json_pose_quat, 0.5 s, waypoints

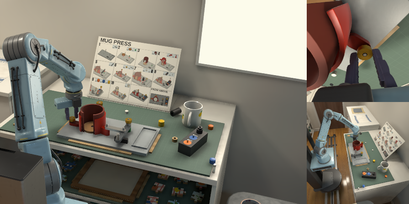R 507 96 923, 1 0 -100, -71 71 -1, 25. Base. Camera -823 -572 1762, 86 22 -46, 27 -96 5
{"arm": {"position": [0.507, 0.096, 0.923], "rotation": [0.003, -0.382, 0.924, -0.003], "gripper": 0.025}, "base": [0.000, 0.000, 0.000]}

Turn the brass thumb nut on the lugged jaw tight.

{"arm": {"position": [0.513, 0.105, 0.923], "rotation": [0.002, -0.723, 0.691, 0.001], "gripper": 0.041}}
